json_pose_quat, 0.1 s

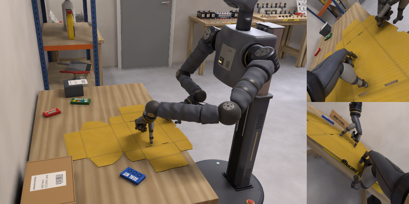R 391 -18 -3, 47 6 -88, 87 12 47, 28, tips 17 17 107, 16 77 107, 6 43 75, -10 40 66, -22 39 60. L 563 93 17, -1 3 -100, -8 100 3, 63, tips 15 7 124, 15 -100 125, 6 -44 74, -10 -40 66, -21 -39 59. Base. Camera 928 1199 778, -30 -84 -45, -95 32 4
{"right": {"position": [0.391, -0.018, -0.003], "rotation": [0.159, 0.638, 0.731, 0.183], "gripper": 0.028, "thumb": [0.017, 0.017, 0.107], "index": [0.016, 0.077, 0.107], "middle": [0.006, 0.043, 0.075], "ring": [-0.010, 0.040, 0.066], "little": [-0.022, 0.039, 0.060]}, "left": {"position": [0.563, 0.093, 0.017], "rotation": [0.003, 0.042, -0.999, -0.016], "gripper": 0.063, "thumb": [0.015, 0.007, 0.124], "index": [0.015, -0.100, 0.125], "middle": [0.006, -0.044, 0.074], "ring": [-0.010, -0.040, 0.066], "little": [-0.021, -0.039, 0.059]}, "base": [0.000, 0.000, 0.000]}

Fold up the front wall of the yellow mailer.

{"right": {"position": [0.392, -0.018, -0.003], "thumb": [0.016, 0.017, 0.107], "middle": [0.006, 0.044, 0.075], "little": [-0.021, 0.039, 0.059]}, "left": {"position": [0.562, 0.094, -0.001], "rotation": [0.004, 0.043, -0.999, -0.019], "middle": [0.006, -0.044, 0.075], "ring": [-0.009, -0.040, 0.066], "little": [-0.021, -0.039, 0.060]}, "base": [0.000, 0.000, 0.001]}
